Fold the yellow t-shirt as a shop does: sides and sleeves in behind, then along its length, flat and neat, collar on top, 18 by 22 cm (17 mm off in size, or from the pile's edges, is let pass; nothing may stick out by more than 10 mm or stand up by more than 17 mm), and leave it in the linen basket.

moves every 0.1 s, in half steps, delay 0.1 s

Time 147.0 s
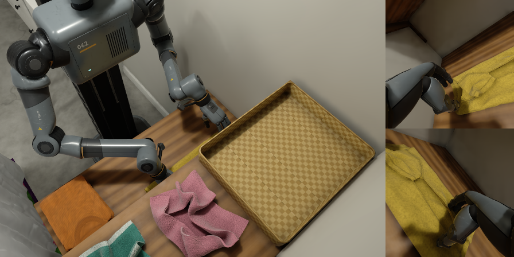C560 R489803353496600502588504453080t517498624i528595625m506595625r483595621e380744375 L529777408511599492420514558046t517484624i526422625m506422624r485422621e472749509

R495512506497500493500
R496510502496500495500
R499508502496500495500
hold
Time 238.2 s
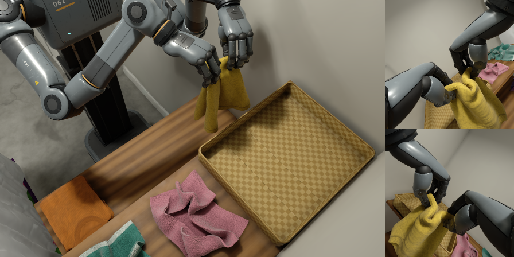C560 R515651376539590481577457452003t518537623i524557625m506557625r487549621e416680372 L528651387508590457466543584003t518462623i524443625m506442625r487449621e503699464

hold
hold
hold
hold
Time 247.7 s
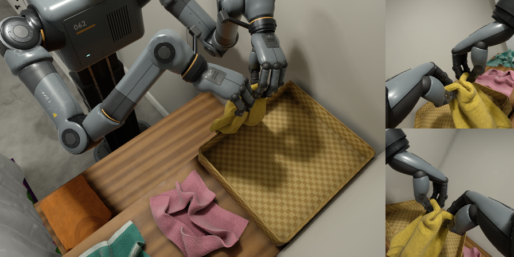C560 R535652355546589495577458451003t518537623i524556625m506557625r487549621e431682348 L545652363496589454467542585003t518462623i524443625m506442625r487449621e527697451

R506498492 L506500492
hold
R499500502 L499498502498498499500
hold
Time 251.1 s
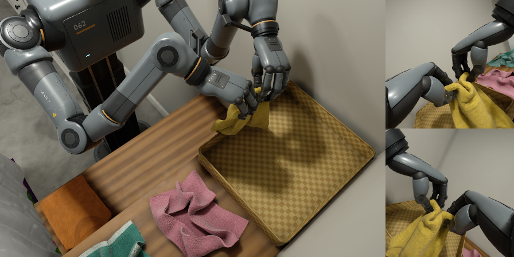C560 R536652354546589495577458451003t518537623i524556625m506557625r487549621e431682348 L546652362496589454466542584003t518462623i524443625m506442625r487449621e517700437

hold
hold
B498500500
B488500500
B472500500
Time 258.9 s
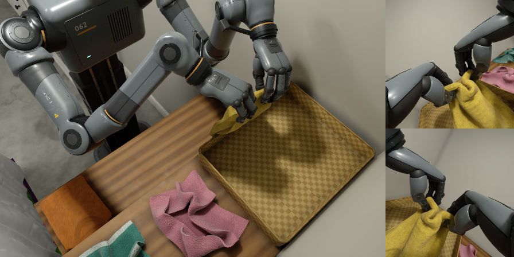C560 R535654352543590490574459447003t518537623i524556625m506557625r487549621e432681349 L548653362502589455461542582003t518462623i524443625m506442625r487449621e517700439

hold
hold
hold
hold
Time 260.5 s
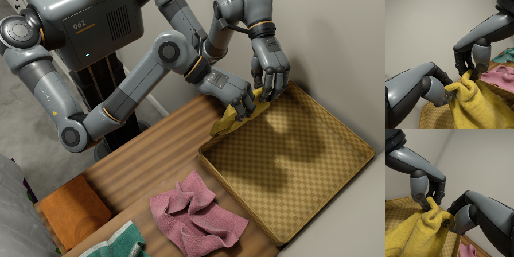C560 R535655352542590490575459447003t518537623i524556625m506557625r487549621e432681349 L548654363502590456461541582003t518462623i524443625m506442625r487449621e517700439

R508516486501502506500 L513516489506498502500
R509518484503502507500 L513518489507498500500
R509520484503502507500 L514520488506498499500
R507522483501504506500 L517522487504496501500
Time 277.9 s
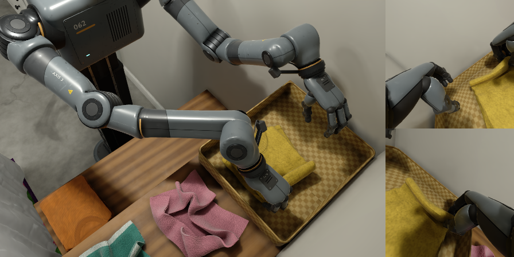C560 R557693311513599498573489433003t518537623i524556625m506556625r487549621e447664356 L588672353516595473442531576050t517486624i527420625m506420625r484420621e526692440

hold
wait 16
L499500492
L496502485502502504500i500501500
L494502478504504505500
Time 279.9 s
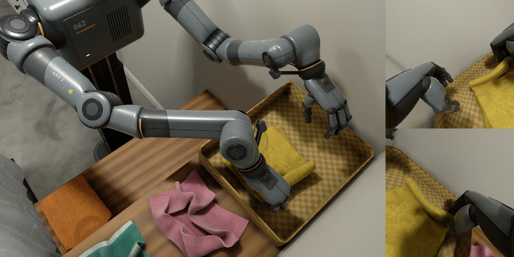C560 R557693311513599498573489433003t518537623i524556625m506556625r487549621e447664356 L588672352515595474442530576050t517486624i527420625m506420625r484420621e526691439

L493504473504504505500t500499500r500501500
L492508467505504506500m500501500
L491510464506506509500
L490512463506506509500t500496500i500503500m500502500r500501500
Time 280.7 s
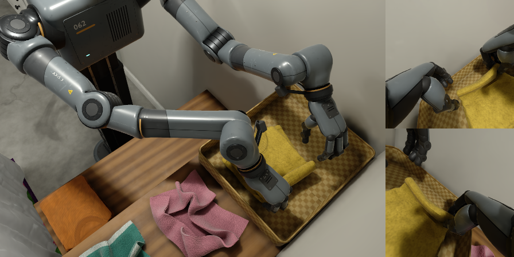C560 R557693311513599498573489433003t518537623i524556625m506556625r487549621e447664356 L583678337501598482447515583042t517482624i526424625m506423625r485422621e526680429

L484524461509506511500t500501500r500502500
L484526461510506510500m500501500
L482530463510506510500t500498500i500501500m500502500r500502500
L485532469510506510500t500496500i500503500
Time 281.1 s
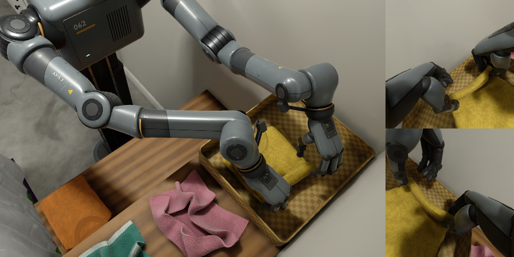C560 R557693311513599498573489433003t518537623i524556625m506556625r487549621e447664356 L580684329492599490450504587043t517483624i526424625m506424625r485424621e524672422

L491534479509506509500t500499500i500501500r500501500
L497534488505504506500
L500532493505502504500t500501500
L501530496505500504500
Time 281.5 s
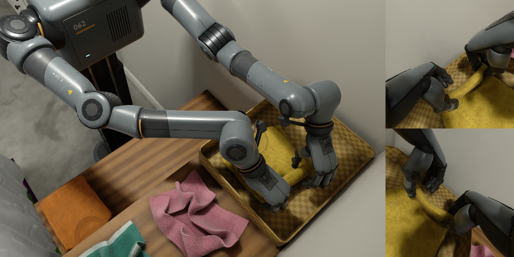C560 R557693311513599498573489433003t518537623i524556625m506556625r487549621e447664356 L579691326486599496453497588040t517481624i526425625m506425625r485425621e523666418

L500526497
L500524497504500501500
L501518498
L500508500
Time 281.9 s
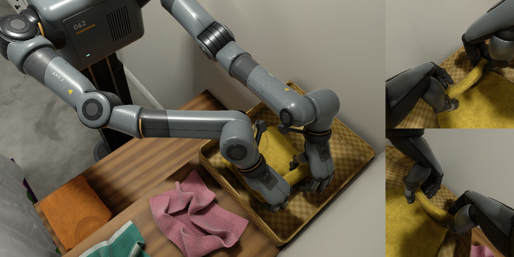C560 R557693311513599498573489433003t518537623i524556625m506556625r487549621e447664356 L579696325485599499453494588040t517482623i526425625m506425625r485425621e522664417

hold
hold
hold
hold
hold
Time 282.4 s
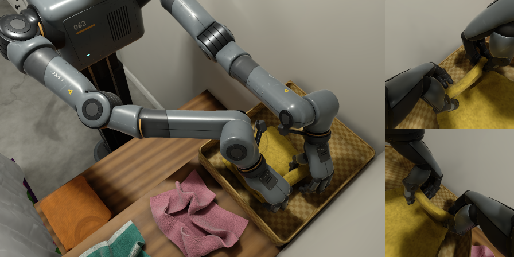C560 R557693311513599498573489433003t518537623i524556625m506556625r487549621e447664356 L579697325485599499453494588040t517482623i526425625m506425625r485425621e522665417

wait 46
L499502502t500497500i500503500m500503500r500503500
L498502503t500495500m500502500r501506500
L498504503t500498500i500502500m500502500r500502500
L498504503t500496500i500505500m500505500r500505500
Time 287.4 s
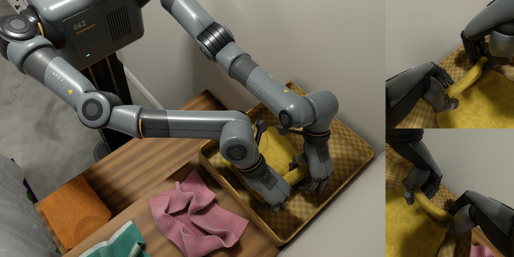C560 R557693311513599498573489433003t518537623i524556625m506556625r487549621e447664356 L579697326485599499453494588035t517479623i526427625m506427625r485429621e522666417

L496504505t500496500m500505500r500504500
L496502505i500505500m500505500r500505500
L498500503t500496500i500505500m500505500r500505500
L499500504t500496500i500505500m500505500r500505500
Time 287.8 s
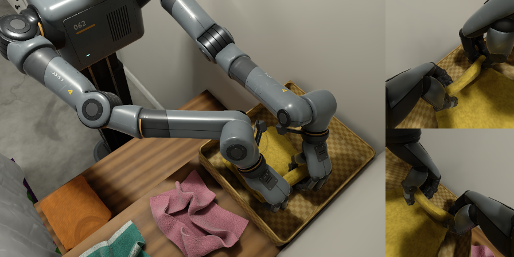C560 R557693311513599498573489433003t518537623i524556625m506556625r487549621e447664356 L578698327485599499453494588026t517475624i525432625m506432625r486433621e522668418

L499500504t500496500i500505500m500505500r500505500
L498500506t500496500i500505500m500505500r500506500
Lt500496500i500505500m500505500
L498498503t500495500i499505500m500505500r500506500
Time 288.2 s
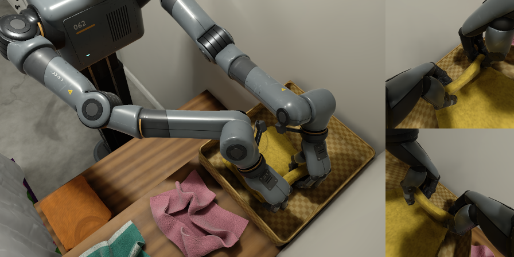C560 R557693311513599498573489433003t518537623i524556625m506556625r487549621e447664356 L578698328485599499453494588016t517471624i525438625m506439625r486440621e523670419

Lt500495500i499506500m500506500r501506500
L499500504t500495500i499506500m500506500r501506500
Lt500494500i499506500m500506500r501506499
Lt500493499i499507499m500506499r501506499
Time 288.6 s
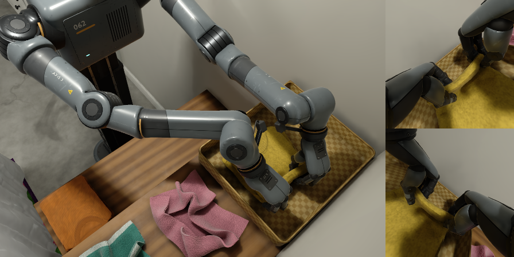C560 R557693311513599498573489433003t518537623i524556625m506556625r487549621e447664356 L578697328485599499453494588007t517467624i524444626m506445625r487446621e523671420

Lt500496499i499508498m500507499r500505500
Lt500492498i499506498m500503498
Lt502482494i499510496m500505497
Lt503473491i499515494m500507496
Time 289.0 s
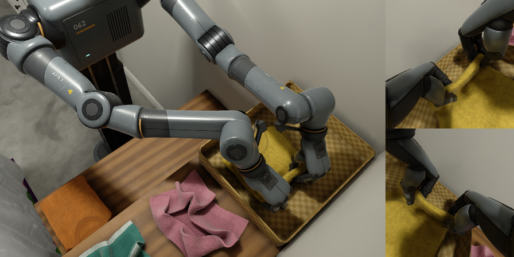C560 R557693311513599498573489433003t518537623i524556625m506556625r487549621e447664356 L578697328485599499453494588005t516468625i524446625m506447625r487452621e523671420

Lt503471489i499516493m500509496
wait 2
R502498501t501521492i499486495m500493497r500501500
R503498502t500512496i499493497m500497498r500505500 Lm500509495
Rt499499499i500503499m500504499r499507499
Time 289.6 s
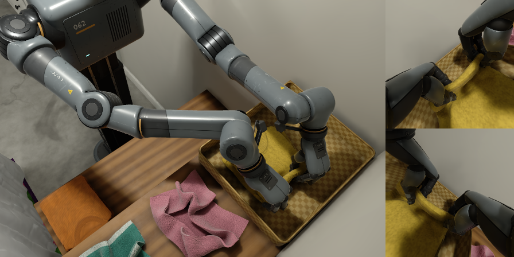C560 R557693311513599498573489433003t518537623i524556625m506556625r487549621e448663357 L578697328485599499453494588003t516466624i524447625m506446626r487451622e523671420

R500500503t499495500i501506499m500506499r499511500
Rt499494501i501506500m500505500
Rt499495501m500504500r499507500
Rt500498500i500501500m500501500r500503500
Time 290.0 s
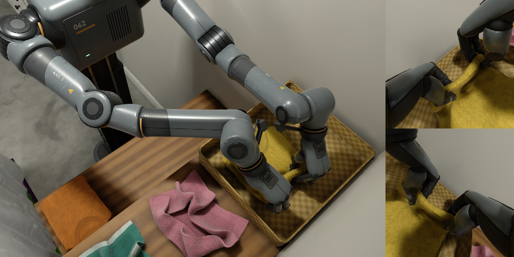C560 R557693312512599498573489433014t517532624i525562625m506562624r486560621e448663357 L578697328485599499453494588003t516466624i524447625m506446626r487451622e523671420

Rt500498500i500502500m500502500r500504500
R502498501t500498500m500502500
hold
Rr500501500
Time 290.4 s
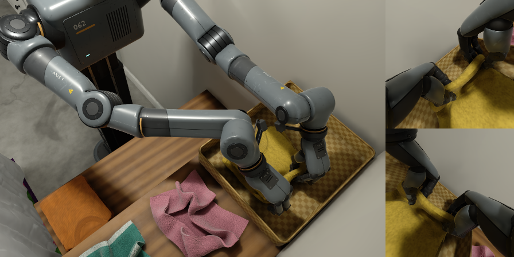C560 R557693312512599498573489433019t517529624i525564625m506565624r486564621e448663357 L578697328485599499453494588003t516466624i524447625m506446626r487451622e523671420

Rt500498500i500502500m500502500r500502500
Rt500497500i500503500m500502500r500503500
Rm500502500
hold
Rt500498500i500502500m500502500r500502500
R500500503t500497500i500502500m500503500r500503500
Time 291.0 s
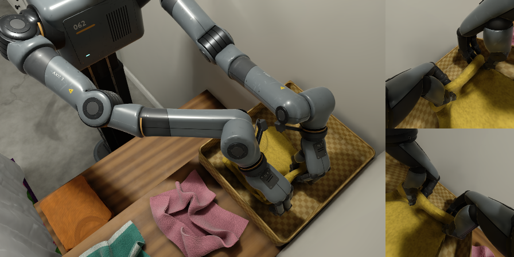C560 R557693312513599498573489433025t516526624i525568625m506567624r486568621e448663357 L578697328485599499453494588003t516466624i524447625m506446626r487451622e523671420

R502500504t500498500m500502500r500502500
R505502504503498500500t500496500i500504500m500504500r500504500
R508504506503496500500t500498500i500502500m500502500r500502500
R511506508504494498500t500496500i500504500m500504500r500504500
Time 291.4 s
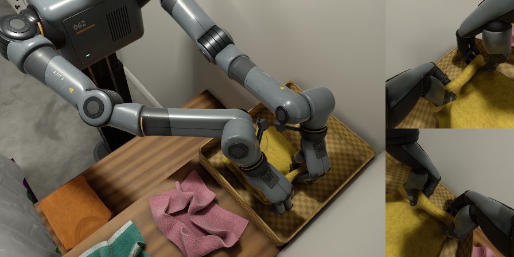C560 R558693312513599499574490434033t516522624i526571625m506572624r485572621e449663358 L578697328485599499453494588003t516466624i524447625m506446626r487451622e523671420

R515508511506494499500
R514510508507496500500
R515512511507496500500
R515512511506494502500
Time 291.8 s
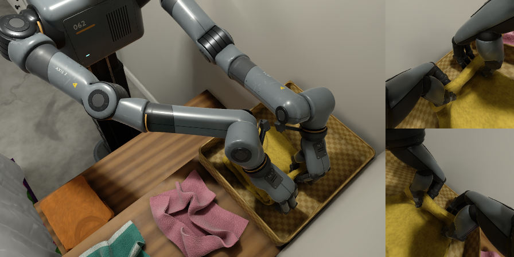C560 R561695315513599504577493436037t516520624i526574625m506574624r485574621e453659362 L578697328485599499453494588003t516466624i524447625m506446626r487451622e523671420

R513508509506494502500
R511500508503496500500e520460527 Le500502500
R508498503e503476500 Le500502500
R499502492e495482489 Le500502500
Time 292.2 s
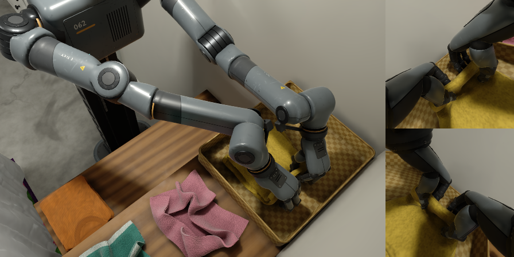C560 R563696317513599507579494439038t516520624i526574625m506574624r485574621e457652368 L578697329485599499453494588003t516466624i524447625m506446625r487451622e523671420

R497504490500502500500e497486493 Le500502500
Re500492497
hold
hold
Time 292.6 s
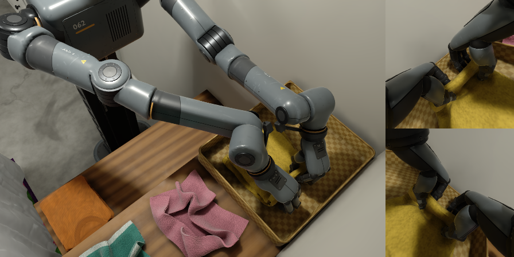C560 R563696315513599507578494438038t516520624i526574625m506574624r485574621e457651367 L578697328485599499453494588003t516466624i524447625m506446626r487451622e523671420

R499502502
hold
hold
R500500500
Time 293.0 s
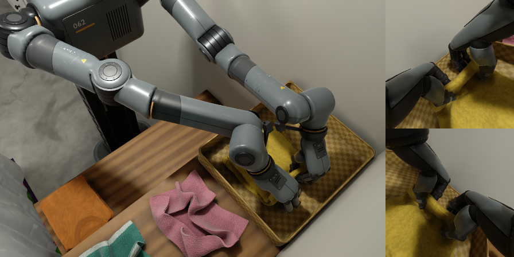C560 R563697315513599507578494438038t516520624i526574625m506574624r485574621e457650367 L578697328485599499453494588003t516466624i524447625m506446625r487451622e523670420

Rt500502500i500499500r500499500 L500500500
R500498500501500498500t500503500r500495500e491498481 Le500502500
R498500499504500498500t501508499i500496500m500498500r501494500e476496458
R494504498t500503500r500498500
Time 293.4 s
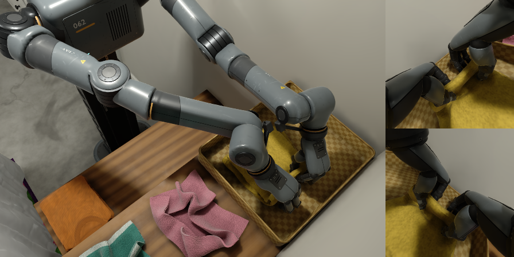C560 R563696316513599508578494438034t517523624i526572625m506574624r485570621e454650363 L578697328485599499453494588003t516466624i524447625m506446625r487451622e523670420

R494506498t500502500i500496500m500495500r500498500
R497502500t500499500i500499500m500498500r500498500
Rt501509498i500494499m500498499r500495500
Rt501518496i499490498m500496499
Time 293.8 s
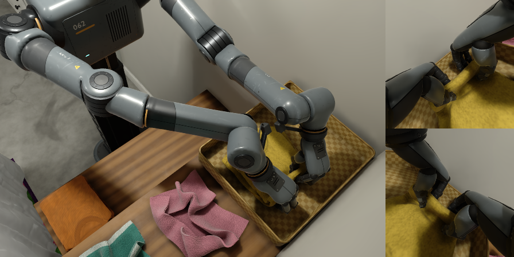C560 R562697315513599509578495438027t517526623i525568625m506570624r486568621e452650359 L577697328485599499453494588003t516466624i524447625m506446625r487451622e523671420

Rt502520495i499489497m500495499
R498500499t501516495i499490497m500494499r500497500
Rt501510496i499493498m500495499r500496500
R497500500t501511496i499492498m500496499
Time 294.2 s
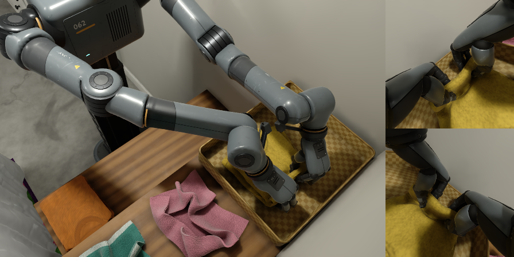C560 R562697315514599509578495438006t517540620i525561623m506564623r486563621e452650359 L578697328485599499453494588003t516466624i524447625m506446625r487451622e523671420

R497500500i499491498m500496499r500497500
R497500500t502512495i499490497m500496499r500497500
R497500500t502513495
R496502502i499490497m500496500r500498500
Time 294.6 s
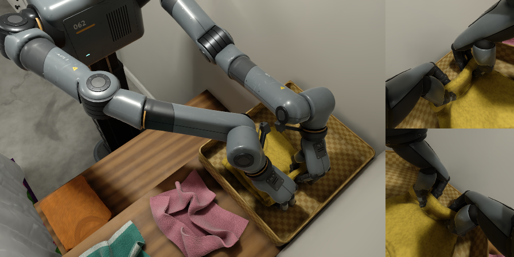C560 R562697316514599509578495438005t518540621i525560624m506563623r486560621e450650357 L578697328485599499453494588003t516466624i524447625m506446625r487451622e523671420

Rt502514495
R497500500i499489497m500496499r500498500
R497500500t502515494i499488496m500495498
Rr500498500
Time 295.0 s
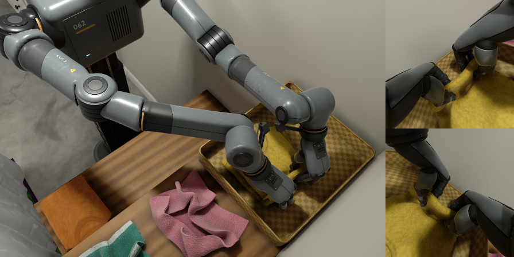C560 R561697316514599509578495438004t518540621i525560624m506562623r486558621e449650355 L577697328485599499453494588003t516466624i524447625m506446625r487451622e523671420

R499500502t502516494
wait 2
Ri499487496m500495499r500499499
hold
Rt502516493r500498500
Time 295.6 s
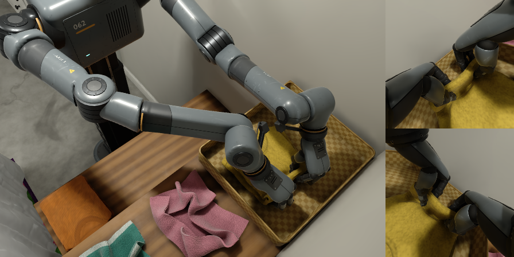C560 R561697316514599509578495438004t518540622i525560625m506561624r487557621e449650355 L578697328485599499453494588003t516466624i524447625m506446625r487451622e523671420

Rt502517493i499486495m500495498
R500498500 L500498500
R499490502498500499500 L498492503496500499500
R496482505497500498500m500495498 L498484506492500497500
R495476506498500496500 L496476509489500495500
R494472508496500495500 L495470511487500493500
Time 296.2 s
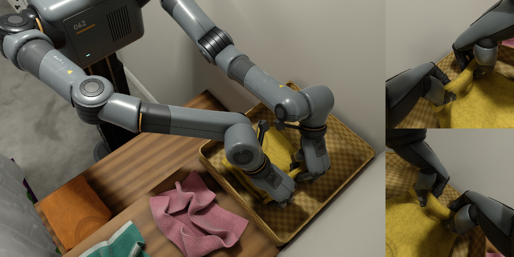C560 R561696316514599508578493438004t518540622i525560625m506561624r487556621e447649353 L577696329486599496453497588003t516466624i524447625m506446625r487451622e523673421

R493468510496500495500 L493468513486500495500
R492464511495500494500 L492464514485500494500
R492460511495500494500 L491462516483500493500
R489460512495500494500 L490460517485500494500
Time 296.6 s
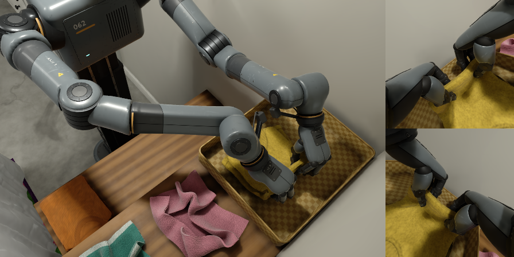C560 R560688318519598504578487438004t518540622i525560625m506560624r487556621e441645346 L576688331492598485453510588003t516466624i524446625m506446626r487451622e523683427

R487456515493500493500e470476476 L487456518487500493500
R484454518493500493500 L484452518492500494500
R480450520493500493500 L482450522492500494500
R478450524493500493500 L481450523492500494500
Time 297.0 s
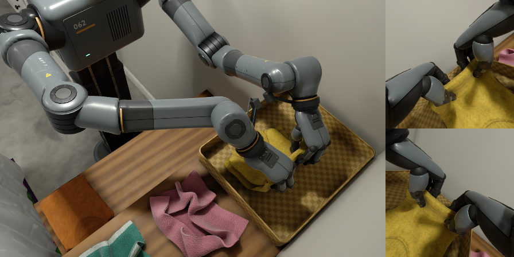C560 R557678322524597499577480439004t518540622i525560625m506560624r487556621e434641341 L573678335496597476454520586003t516465624i524446625m506446626r487451622e522686430

R478450526493500493500 L480450525492500494500
R478450526493500493500 L478448526490500493500
R478450526491500491500e472474487 L477448528490498493500
R477448528491500491500 L477450528490498493500
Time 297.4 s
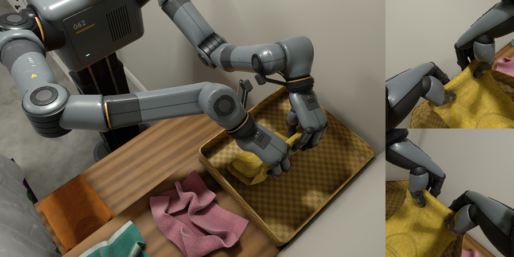C560 R553669326529595494575473440004t518540622i525560625m506561624r487556621e429638338 L569669339501595470454527585003t516465624i524446625m506446626r487451622e522688431

R475448531493500493500 L476450530492498494500
R475450531493502493500 L473448530492500494500
R473452530490502493500 L473450530490500493500
R473456530492502494500t502517493 L475456531490498493500
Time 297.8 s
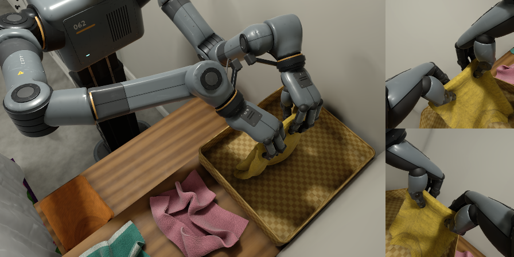C560 R548656333536592487572464441004t518540622i525560625m506561624r487556621e423632336 L563656346507592462455537582003t516465624i524446625m506446626r487451622e522691433

R474460533493500493500 L474458533491498496500
R475462531493500493500 L474460533491500496500
R475466531495500494500m500494498e482482497 L473466530494500495500
R475468531495500494500e482482497 L473470530494500495500
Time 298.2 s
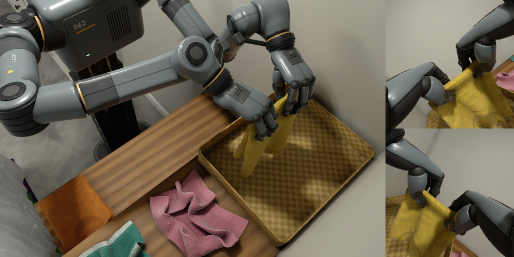C560 R542648340541589482570456443003t518541622i525560625m506561624r487556621e418629335 L558648353511589456456544578003t516465624i524446625m506446626r487451622e521692434

R476474530495500494500e484486498 L473472530494500495500
R476476527495500494500r500499500 L476474530494500495500
R477480528496500495500t502517493i499485495 L478478526494500498500
R480480525495500496500 L481482523496500499500
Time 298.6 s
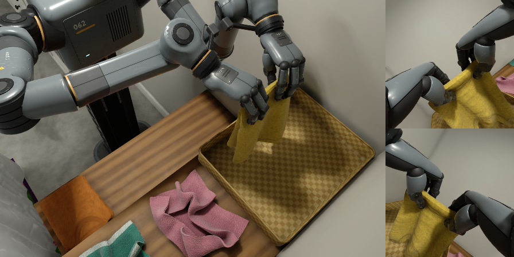C560 R537642346545586478567451445003t518541622i525561625m506561624r487555622e415627334 L552642359514586451457550576003t516465624i524446625m506446626r487451622e521694435

R482484522497500498500 L482484522497500498500
R484486518498500496500t502518493 L483486520497500498500
R487490515 L486488517497500498500
R489494512498500499500r500499499 L490492510
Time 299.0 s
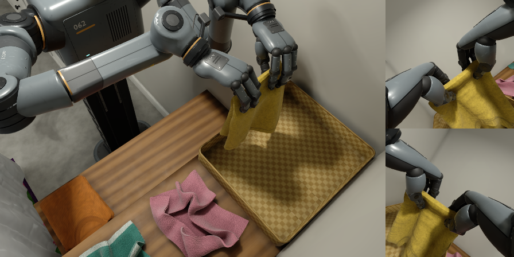C560 R533639350548585476566448446003t518541622i525561625m506561624r487555622e413626334 L548638363515584449458552574003t516465624i524446625m506446626r487451622e521694436

R495496506i499484494m500493497 L496496505498502499500
hold
Rr500499500 L500500500500500500500
L500500500
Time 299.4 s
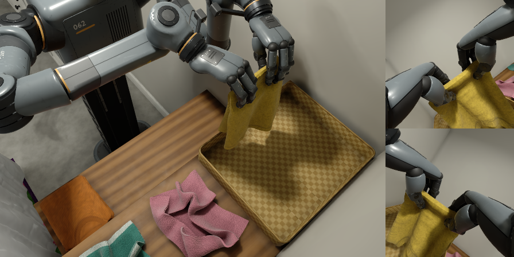C560 R533638351548584476566447446003t518541622i525561625m506560624r487555621e413626334 L548638364516584448459554574003t516465624i524446625m506446626r487451622e521695436

hold
hold
L499500502
hold
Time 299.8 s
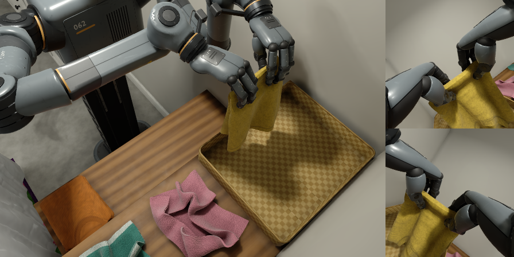C560 R533638351548584476566447446003t518541622i525561625m506560624r487554621e413626334 L548638364516584448459553574003t516465624i524446625m506446626r487451622e521695436

hold
hold
hold
hold
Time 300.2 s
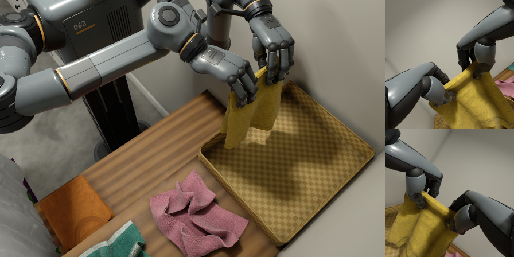C560 R533638351548584476566447446003t518541622i525561625m506560624r487554621e413626334 L548638364516584448459553574003t516465624i524446625m506446626r487451622e521695436

hold
hold
hold
hold
